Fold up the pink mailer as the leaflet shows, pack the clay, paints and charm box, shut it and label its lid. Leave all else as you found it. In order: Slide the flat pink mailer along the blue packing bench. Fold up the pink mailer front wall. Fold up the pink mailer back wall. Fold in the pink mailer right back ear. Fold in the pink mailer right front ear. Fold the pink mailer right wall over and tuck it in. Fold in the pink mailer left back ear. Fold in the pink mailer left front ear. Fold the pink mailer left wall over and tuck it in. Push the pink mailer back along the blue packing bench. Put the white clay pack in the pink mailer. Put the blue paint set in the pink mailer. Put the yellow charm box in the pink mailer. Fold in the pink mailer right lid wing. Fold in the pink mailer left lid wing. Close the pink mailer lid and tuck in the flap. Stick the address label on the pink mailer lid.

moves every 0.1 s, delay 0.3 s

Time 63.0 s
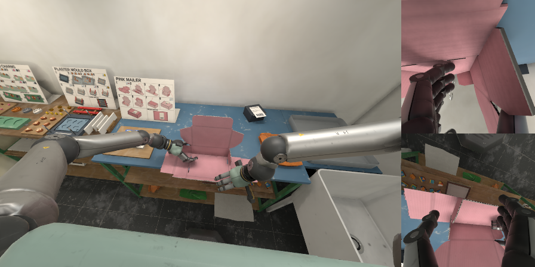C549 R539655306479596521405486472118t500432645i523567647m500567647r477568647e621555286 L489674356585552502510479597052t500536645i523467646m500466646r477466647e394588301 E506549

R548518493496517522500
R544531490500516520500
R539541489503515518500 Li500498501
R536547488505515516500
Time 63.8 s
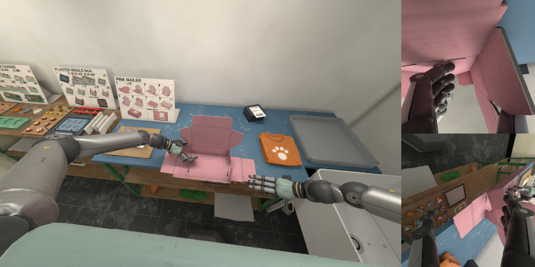C549 R575671302439571534428432514126t500424645i523574647m500574647r477574646e646565231 L489674356585552502510479597052t500536645i523467646m500466646r477466647e394588301 E506549

R504548498502505505500e485547515
R497545501
R495531502
R496513502 Li500497501
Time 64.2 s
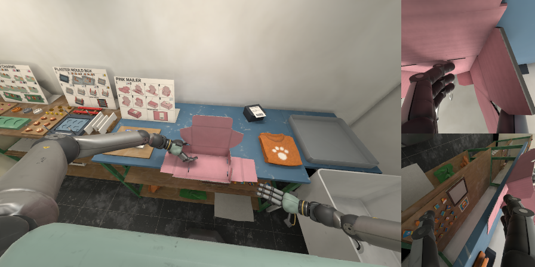C549 R586691298434558547443420519126t500424645i523574647m500574647r477574646e643577237 L489674356585552502510479597052t500536645i523466646m500466646r477466647e394588301 E506549

hold
hold
R499499508 L499506497502501499500
R499499518 L499506497504502498500
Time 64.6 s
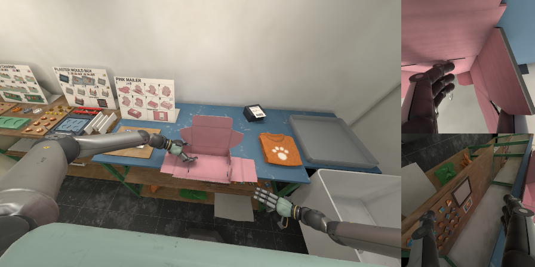C549 R585705299433556549445419519126t500424645i523574647m500574647r477574646e638590242 L489674356585552502510479597052t500536645i523466646m500466646r477466647e394588301 E506549

R499499522 L499506497504503498500i500496502
R499498520 L499506497504503499500
R499489512499500499500
R501478504499499498500
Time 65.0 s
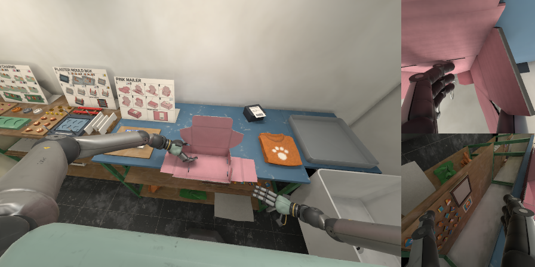C549 R585705302434557549445419520126t500424645i523574647m500574647r477574646e638590243 L489674356586551502511477597052t500536645i523466646m500466646r477466647e394588301 E506549

R503467501499495497500
R502462502498490496500
R498461505498487496500 L499507498
R495462507498485496500r500501500 Li500495501
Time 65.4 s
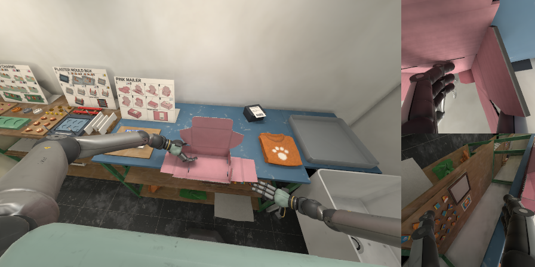C549 R585700308434558548444420520126t500424645i523574647m500574647r477574646e639586244 L489673356587550501514475596052t500536645i523466647m500466646r477466647e394588301 E506549

R492463508495483493500
R491465507494483492500e501477514
R493477504495489494500r500503499e500485511
Re499495507 Li500495501
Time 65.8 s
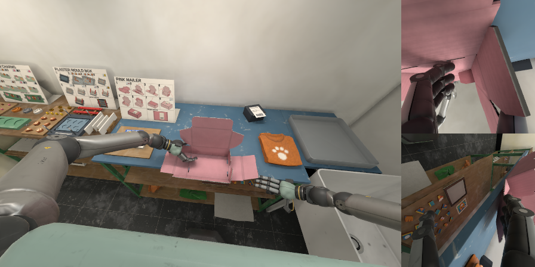C549 R585685310431563535437424512126t500424645i523574647m500574647r477572647e643574242 L489673356587550501514475596052t500536645i523466647m500466646r477466647e394588301 E506549

Li500495501
Rr500503499
Rr500504499 Lt500498499
L499507498501500500500
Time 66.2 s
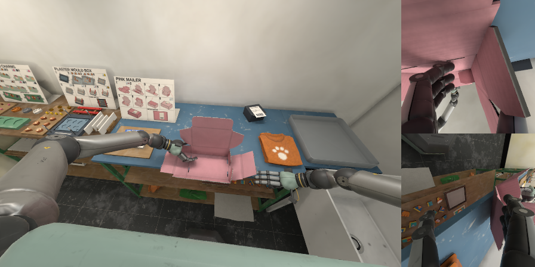C549 R583675311432571521429430506126t500424645i523574647m500574647r477572647e644567244 L489673356587550501514475596052t500536645i523466647m500466646r477466647e394588301 E506549

Rr500503499
R499498500 Li500494501
Li500494502
R499499500
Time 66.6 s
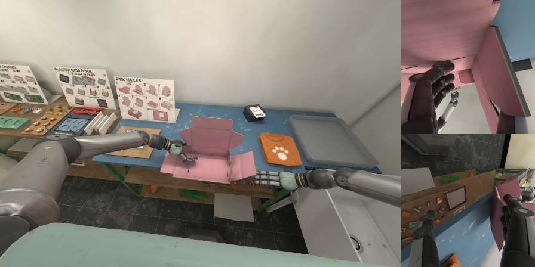C549 R583676311432570520429430506126t500424645i523574647m500574647r477574647e644567245 L489674356587549501514475596052t500536645i523466646m500466646r477466647e394589301 E506549

Rr500502498
hold
R492489501498498496500t500503500i500497500m500497500r500497500
R479471503494494489500t500507500i500493500m500493500r500494500 Lt500497500
R467460503491494484500t500510500i500490500m500490500r500491500
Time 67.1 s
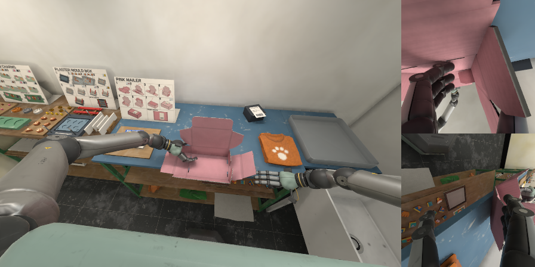C549 R583675311432570520429430506126t500424645i523574647m500574647r477574647e644567245 L489674356587549501514474596053t500536645i523466646m500466646r477466647e394589301 E506549

R461461502490497482500t500510499i500490499m500490499r500491499
R459467502492499481500t500506502i500497501m500497501r500498501
R456473503496499480500t500520503i500491502m500491502r500492502e479481553
R457482503498499484500t500535501i500483502m500483502r500484502
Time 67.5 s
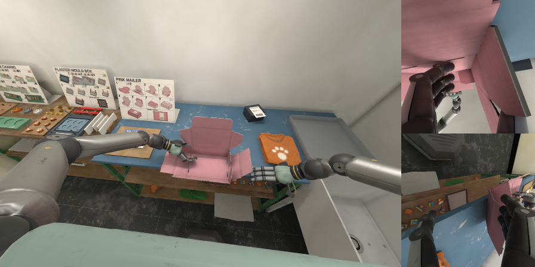C549 R575666312441580511420440507119t500431646i523567647m500567647r477566647e643563248 L489674356587550501514474596053t500536645i523466646m500466646r477466647e394589301 E506549

R461491503499500492500t500538498i500480501m500480501r500481501
R473497502499500498500t500530496i500484500m500484500r500485500 Li500494501
R488499499t500477497i500512498m500512498r500514498
R510501496497504504500r500522497
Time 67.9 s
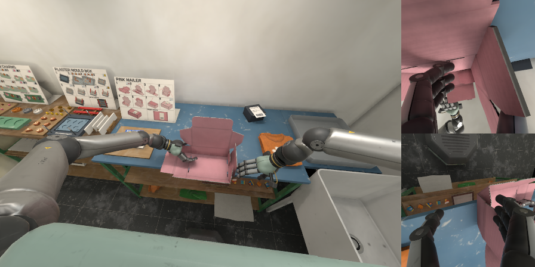C549 R558655313464593504407464510091t500448648i523556649m500557649r477555649e636556268 L489674356587549501514474596052t500536645i523466647m500466646r477466647e394589301 E506549

R533506490492510512500r500526495
R546514485487517522500r500518495 Li500494502
R546523482485522529500r500511496 Lt500498500
R537529482485526530500r500506498
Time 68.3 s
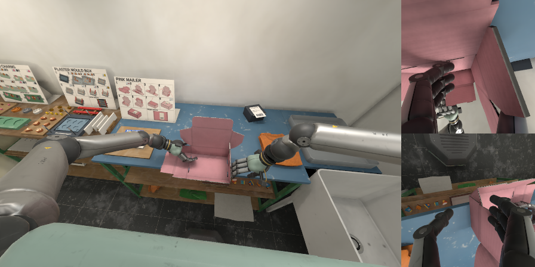C549 R553654313464593503408464513083t500453648i523554648m500554648r477553648e634556271 L490673355587549501514474596052t500536645i523466646m500466646r477466647e395589301 E506549

R529534482483531527500r500497501
R517528483477531522500r500492503
R505516484470527517500r500491503
R497508486466523514500e498509501 Li500493501
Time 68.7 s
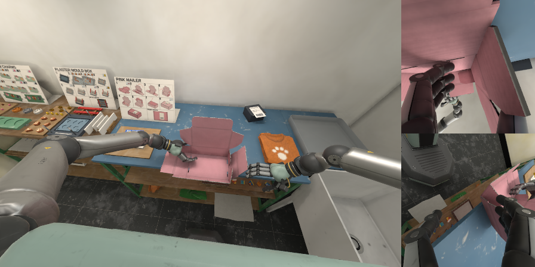C549 R570663306432573502437440549104t500439645i523561647m500561647r477570644e643564248 L489673356587550501514474596053t500536645i523466647m500466646r477466647e394589301 E506549

R495506486464522514500
R494505485463522515500
R495505484463522515500
R496504488472517511500
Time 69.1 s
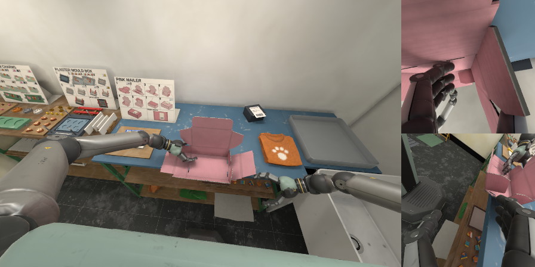C549 R574671300417555507481459589105t500438645i523561647m500561647r477562646e644571243 L489674356587550501514474596053t500536645i523466647m500466646r477466647e394589301 E506549

R498501495487509505500
hold
R499500500500500500500
R499500499
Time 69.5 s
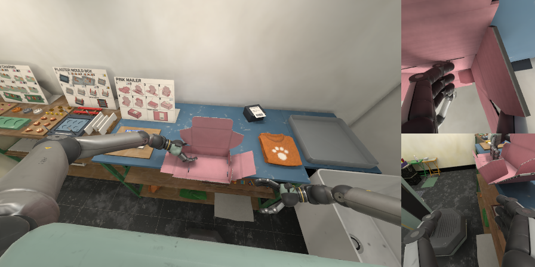C549 R572673294409541509514507599105t500438645i523561647m500561647r477561647e643576241 L489674356587549501514474596052t500536645i523466646m500466646r477466647e394589301 E506549

R499499508501500500500
R500497523503500500500
R500497532503500500500
R501498530502500500500 Lt500498499
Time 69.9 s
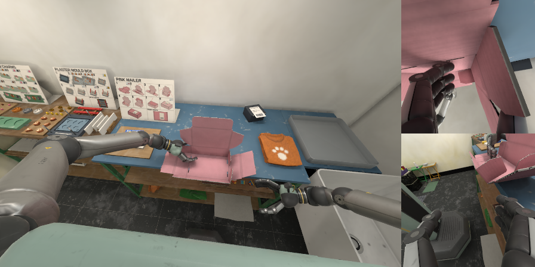C549 R572673294409540510516510598105t500438645i523561647m500561647r477561647e643576240 L489674356587549501514474596052t500536645i523466646m500466646r477466647e394589301 E506549

R497495522506500501500e496505514
R490490512516499503500
R482487507523498506500
R476486507525497508500
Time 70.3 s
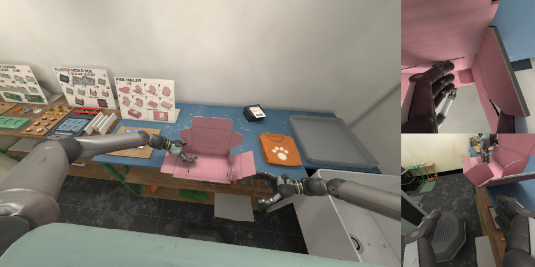C549 R572673305409540512516507599105t500438645i523561647m500561647r477561647e641579246 L489674356587549501514474596052t500536645i523466646m500466646r477466647e394589301 E506549

R470486510526496508500
R466488511524496508500
R465491511521495507500 Lt500497500
R466494510517495506500
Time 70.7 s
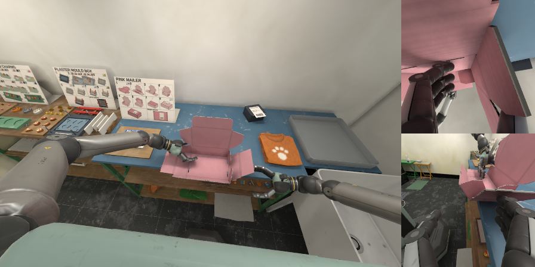C549 R565667310406528518513479597105t500438645i523561647m500561647r477561647e640581246 L489673356587549501514474596053t500536645i523466646m500466646r477466647e394589301 E506549

R467496507512502506500e488520510
R469500503506514507500e492522493
R477500500502517506500 Li500494502
R489500499
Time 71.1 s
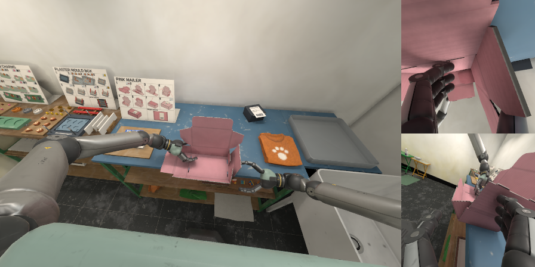C549 R551663315402512517509451586105t500438645i523561647m500561647r477561647e635589252 L489673356587549501514474596053t500536645i523466646m500466646r477466647e394589301 E506549

R498499500500503501500
hold
hold
hold
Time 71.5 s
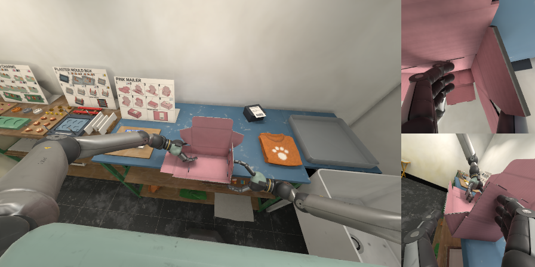C549 R542663317406503534527447580105t500438645i523561647m500561647r477561647e633596249 L489673356587549501514474596052t500536645i523466647m500466646r477466647e394589301 E506549

hold
R500501499
Ri500499499
hold
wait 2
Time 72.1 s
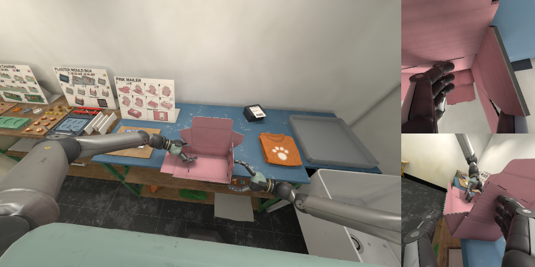C549 R542663317406503534528447580105t500438645i523561647m500561647r477561647e633596249 L489673356587549501514474596052t500536645i523466647m500466646r477466647e394588301 E506549

R499500501502501500500t500501500i500495501m500499500r500499500
R499500502503502500500t500505500i500492501m500495500r500495500 Li500493501
R499499503503502500500t500508500i500489501m500492500r500492500
R499498504504501500500t500511500i500488501m500490500r500489500
R498498506506501499500t500499500i500487500m500489500r500488500
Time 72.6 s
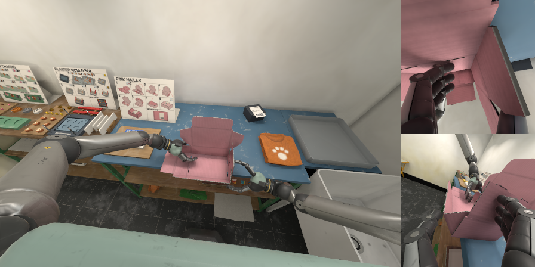C549 R542663317406502535528446579105t500438645i523561646m500561647r477561647e633597249 L489673356587549501514474596052t500536645i523466647m500466646r477466647e394588301 E506549

R498498507507501497500t500495500i500488500m500489500r500488500
R497497506505502493500i500488500m500488500r500488500
R496495505503502488500i500488500m500488500r500488500
R494495504497505480500t500510500i500498500m500499500r500498500
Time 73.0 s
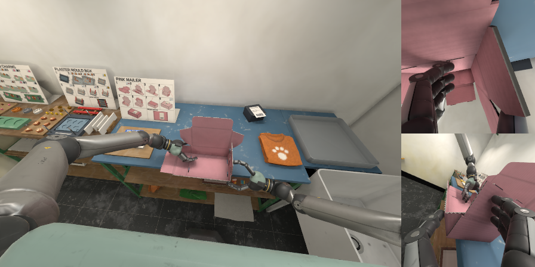C549 R541663319407500537530441575088t500444645i523549647m500551647r477550647e632598249 L489673356587549501514474596052t500536645i523466646m500466646r477466647e394588301 E506549

R492496502492508472500t500526500i500493499m500495499r500494499
R491498499489511467500t500540497i500488498m500489498r500489498
R492498497488513465500t500539495i500485498m500486498r500486498
R492498497488511466500t500533493i500479497m500481497r500481497e499484520
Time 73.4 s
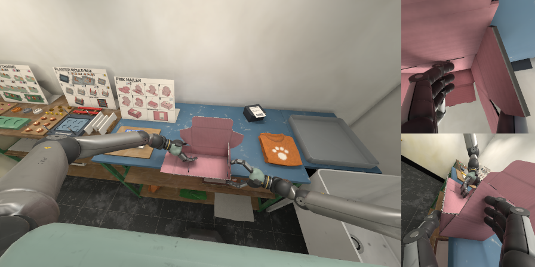C549 R540662321410516541522434572083t500438645i523538646m500539647r477538647e635591249 L489673356587549501514474596052t500536645i523465646m500466646r477466647e394588301 E506549

R492497499489508467500t500530490i500478496m500479496r500479496e490488538
R491498500490506468500t500519493i500481497m500483497r500482497e478493555 L499507497501500500500i500493502
R491501501493504470500t500509498i500488500m500489500r500487499e466494567
R492505502496503471500t500499502i500496502m500496502r500494501e452493576
